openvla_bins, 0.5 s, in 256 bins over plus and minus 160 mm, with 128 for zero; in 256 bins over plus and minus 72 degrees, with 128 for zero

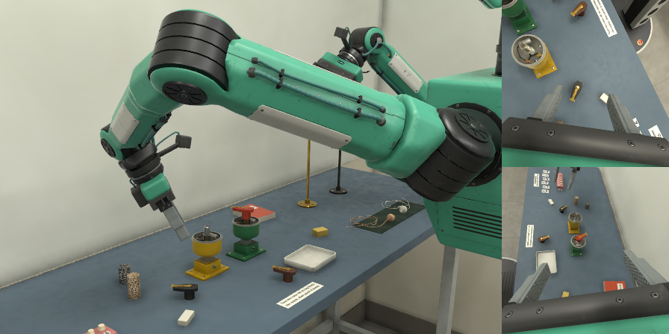R 162 -172 1414, -65 73 -22, -71 -48 51, 110. L -140 117 1118, 44 83 34, 26 25 -93, 67. Camera 567, 0 -97 -26

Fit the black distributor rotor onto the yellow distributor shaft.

128 128 128 128 128 128 255 126 183 158 127 148 137 139
